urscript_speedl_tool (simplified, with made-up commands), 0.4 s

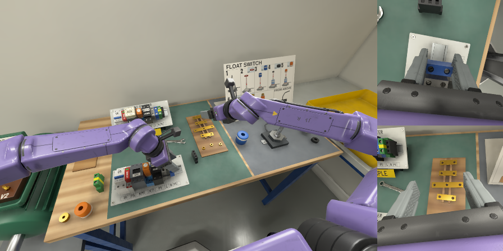R 98 407 471, -35 64 68, 89 0 46, 78. L -58 516 297, 40 91 11, 27 -1 -96, 43. Base. Camera 585, 0 72 69, 100 0 0

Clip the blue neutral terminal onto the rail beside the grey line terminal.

right: speedl(in_tool([0.000, 0.000, 0.000, 0.00, 0.00, 0.00]), a=5)
right: rq_move(44)
left: speedl(in_tool([-0.033, -0.001, 0.008, 0.01, -0.01, 0.01]), a=5)
left: rq_move(166)
set_base([0.000, 0.000, 0.000])
